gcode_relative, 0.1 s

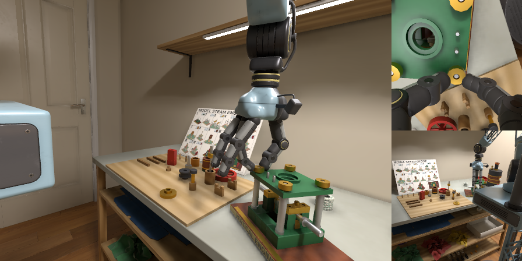R 561 -164 961, 1 0 -100, -83 55 0, 14, tips 0 -21 174, 30 99 175, 0 17 177, -30 95 176. Camera 132 -349 1096, 73 66 -15, 68 -74 5

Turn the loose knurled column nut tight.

G91 G1 X-0.1 Y-0.1 Z-0.3 A-0.1 B0.1 C-8.0 S0.6
